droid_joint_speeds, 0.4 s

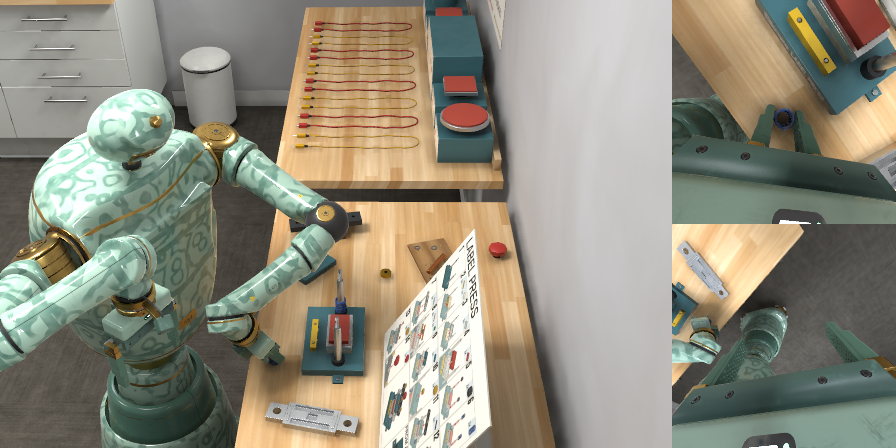R joints 126 64 -85 124 -114 137 -167, 359 -278 1143, 0 0 -100, 0 -100 0, 110. L joints 86 3 -112 109 119 -129 51, 336 68 825, 14 48 -87, 96 -28 0, 27. Torso joints 299. Base. Camera 1171 -887 2147, -45 65 -61, 84 55 -3

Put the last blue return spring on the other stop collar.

[0.00, 0.00, 0.00, 0.00, 0.00, 0.00, 0.00, 0.00, 0.00, 0.00, 0.00, -0.01, 0.00, 0.00, -0.01, 0.87, 0.000, 0.000, 0.000, 0.000]
